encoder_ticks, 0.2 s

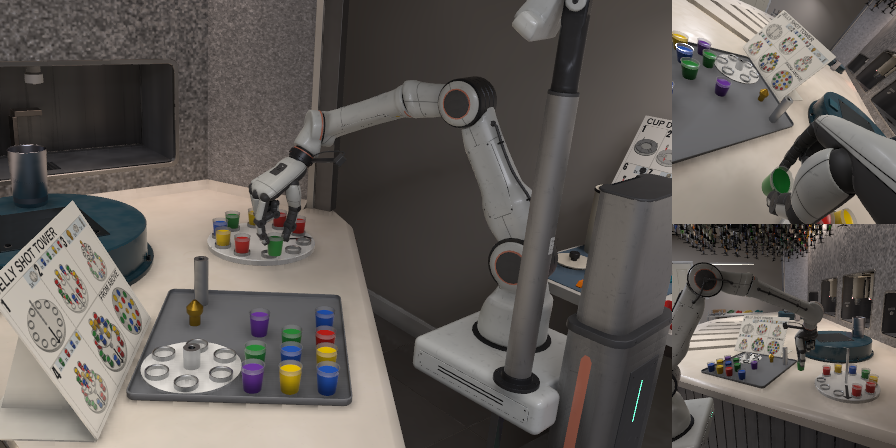R joints -11 23 90 20 73 -112, 609 242 110, -1 0 -100, 11 99 0, 20, tips 21 38 177, 22 94 178, 9 63 89, -14 60 80, -31 59 73. Torso joints 455. Camera -687 1247 719, 69 -64 -33, -66 -74 6
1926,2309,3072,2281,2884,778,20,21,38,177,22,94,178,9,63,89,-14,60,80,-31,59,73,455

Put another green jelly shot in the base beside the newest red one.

1961,2369,2982,2258,2917,776,4,22,50,174,23,83,175,9,63,89,-15,60,79,-30,59,73,455
